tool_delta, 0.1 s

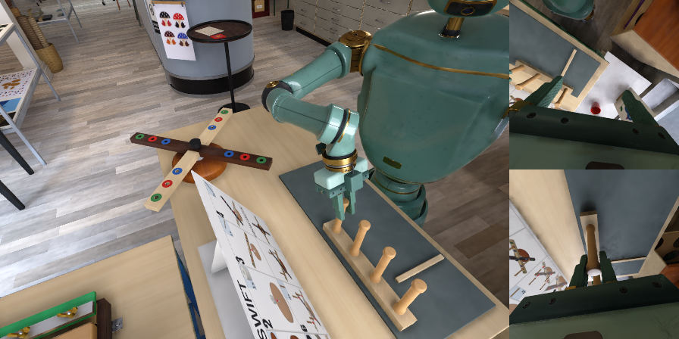R 183 505 384, 17 94 -29, 87 -1 50, 20. L 457 347 241, 0 100 0, 69 0 -72, 110. Base. Camera 625, -4 69 73, 100 5 0

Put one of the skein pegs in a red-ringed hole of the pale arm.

R495501486500500500480 L500500500 B500500500
